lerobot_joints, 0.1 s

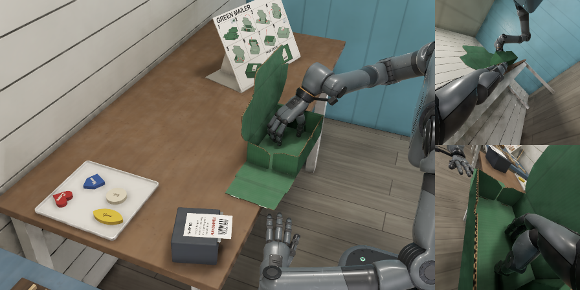R joints 29 48 -46 127 45 -67 18, 482 -39 798, 1 0 -100, 63 78 1, 68, tips 16 2 123, 27 87 125, 6 87 124, -16 89 121. L joints -9 33 18 83 115 -95 -101, 392 337 668, 25 -65 -72, -13 71 -69, 28, tips 58 -103 74, 33 -143 97, 6 -153 101, -22 -144 97. Torso joints 544. Base. Camera 220 1181 1682, 31 -74 -60, -92 -39 1
{"right_j1.pos": 29.4, "right_j2.pos": 47.8, "right_j3.pos": -45.7, "right_j4.pos": 127.5, "right_j5.pos": 44.9, "right_j6.pos": -66.8, "right_j7.pos": 17.9, "right_grip.pos": 71, "right_thumb_x.pos": 15.9, "right_thumb_y.pos": 2.3, "right_thumb_z.pos": 123.4, "right_index_x.pos": 27.2, "right_index_y.pos": 86.6, "right_index_z.pos": 124.6, "right_middle_x.pos": 5.6, "right_middle_y.pos": 86.8, "right_middle_z.pos": 124.0, "right_ring_x.pos": -16.3, "right_ring_y.pos": 88.9, "right_ring_z.pos": 121.4, "left_j1.pos": -9.4, "left_j2.pos": 33.3, "left_j3.pos": 18.4, "left_j4.pos": 82.8, "left_j5.pos": 114.9, "left_j6.pos": -94.9, "left_j7.pos": -101.1, "left_grip.pos": 29, "left_thumb_x.pos": 57.9, "left_thumb_y.pos": -103.3, "left_thumb_z.pos": 73.6, "left_index_x.pos": 33.3, "left_index_y.pos": -142.6, "left_index_z.pos": 96.6, "left_middle_x.pos": 5.6, "left_middle_y.pos": -152.5, "left_middle_z.pos": 101.0, "left_ring_x.pos": -21.9, "left_ring_y.pos": -144.0, "left_ring_z.pos": 96.8, "t1.pos": 543.5, "forward.pos": 0.0, "left.pos": 0.0, "turn_left.pos": 0.0}

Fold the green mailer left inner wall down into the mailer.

{"right_j1.pos": 28.6, "right_j2.pos": 47.6, "right_j3.pos": -46.4, "right_j4.pos": 126.4, "right_j5.pos": 44.4, "right_j6.pos": -65.9, "right_j7.pos": 17.4, "right_grip.pos": 69, "right_thumb_x.pos": 17.0, "right_thumb_y.pos": 5.5, "right_thumb_z.pos": 123.9, "right_index_x.pos": 27.2, "right_index_y.pos": 87.8, "right_index_z.pos": 125.4, "right_middle_x.pos": 5.6, "right_middle_y.pos": 88.1, "right_middle_z.pos": 124.9, "right_ring_x.pos": -16.2, "right_ring_y.pos": 89.1, "right_ring_z.pos": 121.4, "left_j1.pos": -10.9, "left_j2.pos": 31.3, "left_j3.pos": 16.5, "left_j4.pos": 89.5, "left_j5.pos": 113.3, "left_j6.pos": -90.9, "left_j7.pos": -97.3, "left_grip.pos": 29, "left_thumb_x.pos": 57.9, "left_thumb_y.pos": -103.3, "left_thumb_z.pos": 73.6, "left_index_x.pos": 33.4, "left_index_y.pos": -142.5, "left_index_z.pos": 96.7, "left_middle_x.pos": 5.6, "left_middle_y.pos": -153.4, "left_middle_z.pos": 101.2, "left_ring_x.pos": -21.0, "left_ring_y.pos": -144.1, "left_ring_z.pos": 96.8, "t1.pos": 542.8, "forward.pos": 0.0, "left.pos": 0.0, "turn_left.pos": 0.0}
